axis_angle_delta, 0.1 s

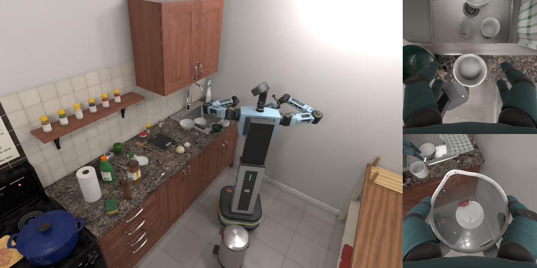R 429 -168 1167, 50 43 -75, 64 -77 -1, 112, tips 19 -67 128, 19 67 129, -19 60 133, -19 -62 132. L 445 245 1018, 17 30 -94, 87 -50 0, 105, tips 19 60 131, 19 -60 131, -19 -60 131, -19 60 131. Base. Camera -1693 381 2231, 82 4 -57, 9 -99 6

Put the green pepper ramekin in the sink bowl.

right position: 0.0 0.0 0.0; gripper: 10.2; thumb: -0.1 1.9 0.5; index: 0.1 -3.0 0.5; middle: 0.1 -5.9 -0.4; ring: 0.2 6.1 -0.3
left position: 0.0 -0.1 -2.9; gripper: 10.4; thumb: 0.0 -0.1 0.0; index: 0.0 0.1 0.0; middle: 0.0 0.0 0.0; ring: 0.0 0.0 0.0
